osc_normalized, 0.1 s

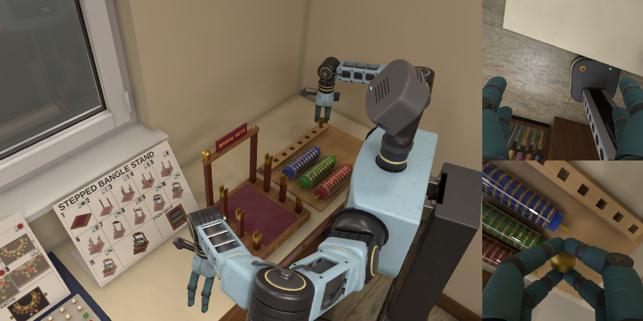R 347 -557 195, 0 -1 -100, 28 -96 0, 0, tips 19 -5 130, 19 8 130, -19 7 130, -19 -6 130. L 368 299 256, 0 0 -100, 0 -100 0, 112, tips 19 66 131, 19 -66 131, -19 -66 131, -19 66 131. Base. Camera 50 791 1174, 32 -67 -66, -90 -43 0

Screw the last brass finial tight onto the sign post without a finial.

[0.030, 0.068, 0.051, -0.011, -0.006, 0.111, 1.00, 0.000, 0.000, 0.000, 0.000, 0.000, 0.000, 0.000, 0.000, 0.000, 0.000, 0.000, 0.000, 0.000, 0.000, 0.000, 0.000, 0.000, 0.000, -1.00, 0.000, 0.000, 0.000, 0.000, 0.000, 0.000, 0.000, 0.000, 0.000, 0.000, 0.000, 0.000, 0.000, 0.000, 0.000]
